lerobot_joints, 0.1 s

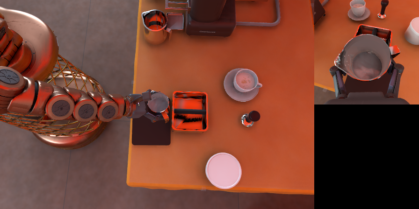R joints 21 10 23 28 63 5 -134, 652 -191 148, 79 21 -58, 27 -96 3, 76. Torso joints 596. Camera 648 -432 1024, -1 27 -96, 100 4 0
{"j1.pos": 21.5, "j2.pos": 9.8, "j3.pos": 22.8, "j4.pos": 28.1, "j5.pos": 63.5, "j6.pos": 4.6, "j7.pos": -133.5, "grip.pos": 79, "t1.pos": 596.1}

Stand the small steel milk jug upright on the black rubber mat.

{"j1.pos": 26.2, "j2.pos": 10.6, "j3.pos": 22.9, "j4.pos": 28.8, "j5.pos": 60.0, "j6.pos": 5.7, "j7.pos": -135.1, "grip.pos": 69, "t1.pos": 595.3}
